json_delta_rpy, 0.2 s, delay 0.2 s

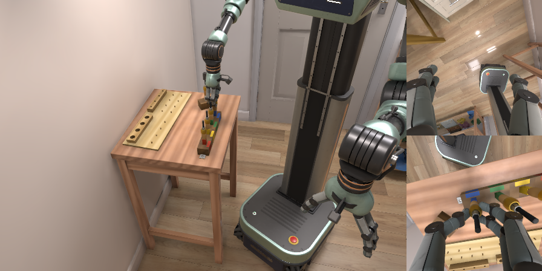R 175 -353 108, 3 2 -100, 94 34 4, 9, tips 0 -14 144, 12 16 147, -12 9 145. L 524 334 253, 0 0 -100, 0 -100 0, 126, tips 0 75 145, 12 -74 147, -12 -74 147. Base. Camera 972 410 850, -52 -56 -65, -69 72 -6

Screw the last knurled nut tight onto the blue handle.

{"right": {"position": {"x": 0.3, "y": 1.6, "z": 0.0}, "rotation": {"roll": 0.0, "pitch": 0.0, "yaw": -24.3}, "grip": 0.00}}
